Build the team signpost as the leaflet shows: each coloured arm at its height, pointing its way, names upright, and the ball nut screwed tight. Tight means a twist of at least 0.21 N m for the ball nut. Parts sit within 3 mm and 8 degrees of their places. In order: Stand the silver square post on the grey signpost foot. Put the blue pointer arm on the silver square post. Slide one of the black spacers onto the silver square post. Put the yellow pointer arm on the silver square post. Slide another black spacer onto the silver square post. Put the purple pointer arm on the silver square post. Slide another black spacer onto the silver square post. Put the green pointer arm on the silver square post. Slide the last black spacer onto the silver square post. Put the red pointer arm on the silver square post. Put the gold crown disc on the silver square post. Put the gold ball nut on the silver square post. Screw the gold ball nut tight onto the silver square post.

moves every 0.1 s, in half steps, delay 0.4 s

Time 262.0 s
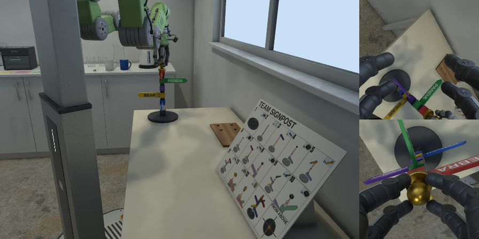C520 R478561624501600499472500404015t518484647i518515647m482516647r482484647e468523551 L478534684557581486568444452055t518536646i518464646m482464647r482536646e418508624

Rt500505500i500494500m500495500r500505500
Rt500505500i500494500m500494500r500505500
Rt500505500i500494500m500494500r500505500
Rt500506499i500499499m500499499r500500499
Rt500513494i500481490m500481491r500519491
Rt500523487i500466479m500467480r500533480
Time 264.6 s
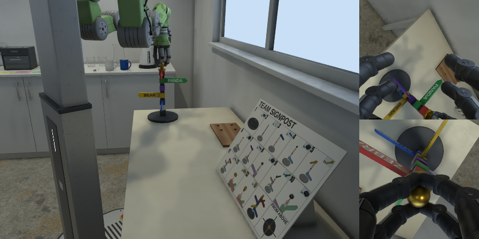C520 R478562624499600499452500588000t519496646i518505646m482505645r482495645e468510548 L478535685557581486568444452055t518536646i518464646m482464647r482536646e418508624

R500496496500604500500
R499496497500604500500
R498496496500604500500
R499494495500602500500
R500494496501602498500
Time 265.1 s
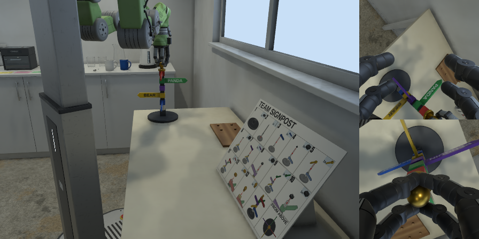C520 R478562624500600500544500590000t519496646i518505646m482505645r482495645e468509547 L478535684557581486568444453055t518536646i518464646m482464647r482536646e418509624

R499496497501604498500
R498494496500592500500
R498494496500570500500
R499496497500544500500
Re501548505
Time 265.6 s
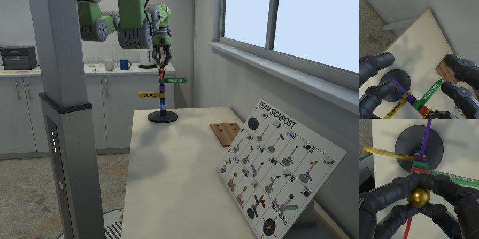C520 R478562624500600500599500516000t519496646i518505646m482505645r482495645e468504547 L478535684557581486568444452055t518536646i518464646m482464647r482536646e418509624

hold
hold
hold
hold
R500494496
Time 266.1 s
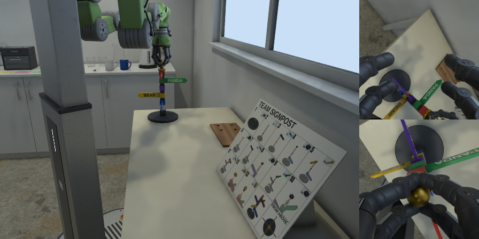C520 R478562624500600500596500471000t519496646i518505646m482505645r482495645e468502547 L478534684557581486568444452055t518536646i518464646m482464647r482536646e418509624

R500492496
Re500546504
Re500546504
R499494495
hold
Rt499523485i500465475m500467477r500533477
Rt499509494i500483490m500484491r500516491
Rt499494500i500504499m500504500r500496500
Rt499490501i500511500m500511501r500490501
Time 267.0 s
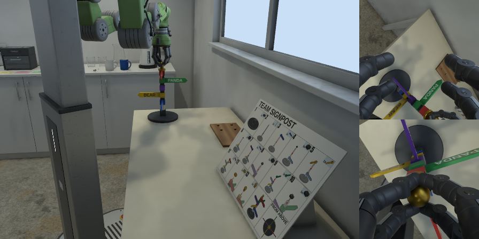C520 R478562624500600500596500471000t519496646i518505646m482505645r482495645e468502547 L478535685557581486568444452055t518536646i518464646m482464647r482536646e418509624

Rt499491501i500511501r500490501
Rt499493501i500509501m500509501r500491501
Rt500498501i500503501m500503501r500496501
Rr500499500
R499500497500480500500t500501500i500499500m500499500r500501500
R499500497502448501500
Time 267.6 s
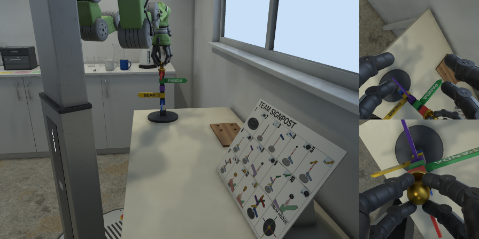C520 R478561624500600500596500471011t518486646i518513646m482513646r482487646e468502547 L478534684557581486568444452055t518536646i518464646m482464647r482536646e418509624

R499500497502422501500
R500498496501410498500
R500498496501404498500
R499500497500404500500
R499498497500414500500
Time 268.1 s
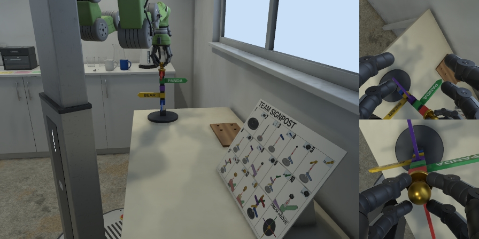C520 R478561624500600500599500489015t518485647i518516647m482516647r482484646e468503547 L478535685557581486568444452055t518536646i518464646m482464647r482536646e418509624

R499498497500432500500
R500500496500456500500
hold
hold
hold
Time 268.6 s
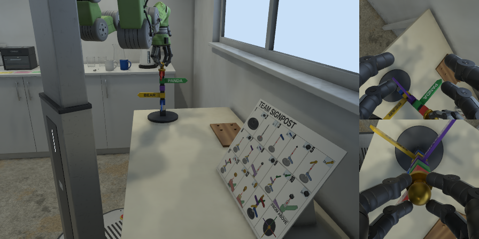C520 R478561624500600500574500567015t518485647i518516647m482516647r482484646e468507547 L478534684557581486568444452055t518536646i518464646m482464647r482536646e418509624

R499498497500500500500
Rt500504500i500496500m500496500r500503500
Rt500506500i500495500m500494500r500505500
Ri500495500
Rt500506500i500495500m500494500r500505500
Rt500501500i500495500m500494500r500505500
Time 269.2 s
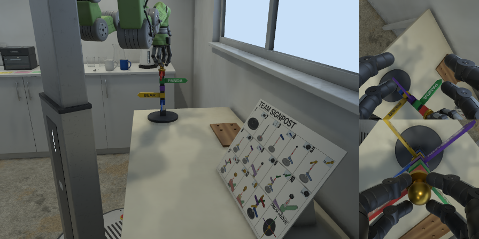C520 R478561624500600500560500580015t518485647i518516647m482515647r482484646e468508547 L478534684557581486568444452055t518536646i518464646m482464647r482536646e418509624

Ri500494500m500494499r500505500
Rt500508497i500490496m500489495r500509496
Rt500520490i500476486m500475485r500524486
Rt500529483i500464474m500464474r500536475
Rt500529481i500463472m500462472r500537473
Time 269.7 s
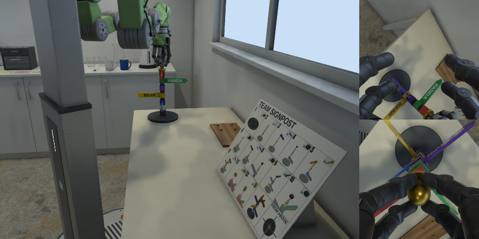C520 R478561624500600500560500580002t518491647i518509647m482509648r482490647e468508547 L478534684557581486568444452055t518536646i518464646m482464647r482536646e418509624

R498498496500508500500t499527482
R499496495500536500500m500464473e501508503 Le501498503
R500496496500564500500
R499498497500576500500
R499498497500576500500
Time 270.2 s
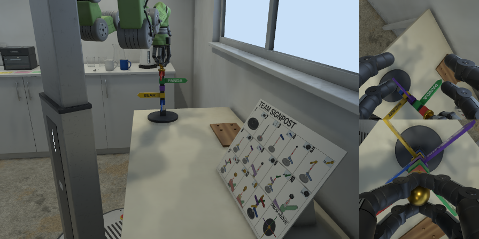C520 R478561624500600500561500580000t520496645i518505645m482504645r482494645e468508547 L478534685557581486568444452055t518536646i518464646m482464647r482536646e418509624

R499496497500574500500
R500498496501572498500
R499498497501564498500
R498498496500552500500
R498500496500530500500
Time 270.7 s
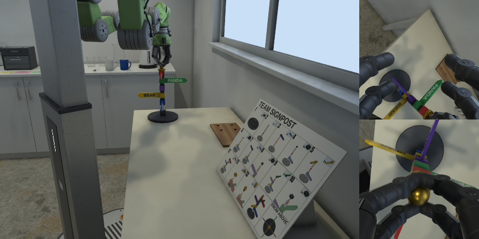C520 R478561624500600500595500532000t519496645i518505645m482504645r482495645e468506547 L478534684557581486568444452055t518536646i518464646m482464647r482536646e418508624

R500500496
hold
hold
R499500497502488501500
R499500497502478501500
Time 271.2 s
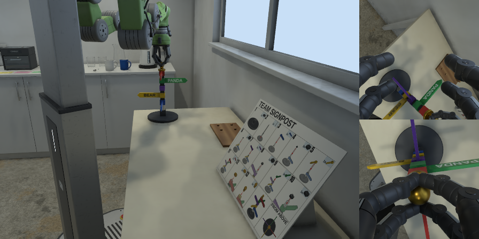C520 R478561624500600500599500488000t519496645i518505645m482505645r482495644e468503547 L478534684557581486568444452055t518536646i518464646m482464647r482536646e418508624

R500500496500484500500
hold
R499500497
hold
Rt499526483i500464474r500534475
